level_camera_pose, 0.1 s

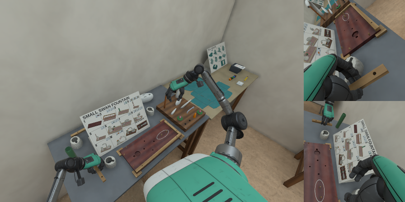R 157 567 648, 0 100 0, -100 0 -4, 31, tips 15 23 125, 23 69 125, 6 70 125, -10 40 66, -22 39 60. L -270 851 346, 0 100 0, -73 0 -69, 13, tips 15 -31 125, 24 -59 126, 6 -59 125, -10 -41 58, -21 -40 53. Base. Camera 889, 3 67 74, 100 -4 0
R539642412500600500400500496031t500500500i500500500m500500500r500500500l500500500 L433713337500600500427500431013t500500500i500500500m500500500r500500500l500500500 B500500500

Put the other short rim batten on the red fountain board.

L443708342500600500427500431000t501486496i499507498m500507497r500500499l500499498
